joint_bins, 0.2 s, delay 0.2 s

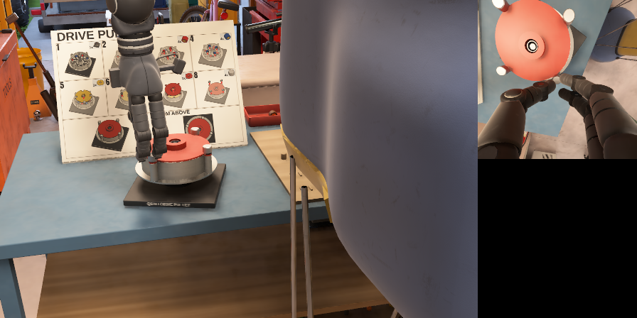R joints 102 -13 -115 100 -62 7 16, 542 290 120, 0 -1 -100, -99 -10 0, 5, tips 0 -14 177, 15 13 178, -15 13 178. Torso joints 855. Camera -428 410 534, 87 -26 -42, -30 -95 -2

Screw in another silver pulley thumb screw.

137 124 119 131 142 133 54 8 128 128 128 128 128 128 128 128 128 128
